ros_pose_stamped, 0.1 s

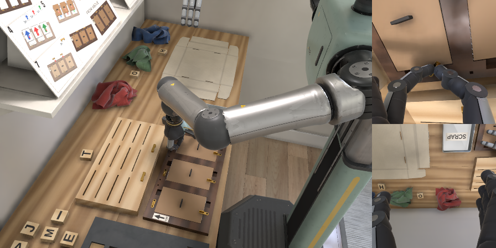R 530 -280 408, 0 0 -100, 0 100 0, 126, tips 0 -75 145, 23 74 147, 0 74 147, -23 74 147. L 509 38 35, -9 -19 -98, 41 89 -21, 0, tips 0 9 144, 23 -91 138, 0 -6 146, -23 -90 139. Base. Camera 414 912 963, 6 -73 -68, -99 -15 8
right_pose: {position: {x: 0.5296, y: -0.2799, z: 0.4081}, orientation: {x: 0.000, y: -1.000, z: 0.000, w: 0.001}}
right_gripper: {position: 0.1261}
right_thumb: {thumb_x: 0.0000, thumb_y: -0.0753, thumb_z: 0.1451}
right_index: {index_x: 0.0230, index_y: 0.0736, index_z: 0.1467}
right_middle: {middle_x: 0.0000, middle_y: 0.0736, middle_z: 0.1467}
right_ring: {ring_x: -0.0230, ring_y: 0.0736, ring_z: 0.1467}
left_pose: {position: {x: 0.5085, y: 0.0381, z: 0.0353}, orientation: {x: -0.216, y: -0.971, z: 0.103, w: 0.022}}
left_gripper: {position: 0.0000}
left_thumb: {thumb_x: 0.0000, thumb_y: 0.0090, thumb_z: 0.1437}
left_index: {index_x: 0.0230, index_y: -0.0912, index_z: 0.1382}
left_middle: {middle_x: 0.0000, middle_y: -0.0062, middle_z: 0.1464}
left_ring: {ring_x: -0.0230, ring_y: -0.0904, ring_z: 0.1389}
base: {forward: 0.0000, left: 0.0000, turn_left: 0.000}

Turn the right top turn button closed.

right_pose: {position: {x: 0.5298, y: -0.2802, z: 0.4079}, orientation: {x: 0.000, y: -1.000, z: 0.001, w: 0.001}}
left_pose: {position: {x: 0.5042, y: 0.0322, z: 0.0336}, orientation: {x: -0.027, y: -0.994, z: 0.105, w: 0.003}}
left_thumb: {thumb_x: 0.0000, thumb_y: -0.0115, thumb_z: 0.1322}
left_index: {index_x: 0.0230, index_y: -0.0842, index_z: 0.1422}
left_middle: {middle_x: 0.0000, middle_y: 0.0262, middle_z: 0.1262}
left_ring: {ring_x: -0.0230, ring_y: -0.0854, ring_z: 0.1418}
base: {forward: -0.0001, left: -0.0001, turn_left: 0.000}
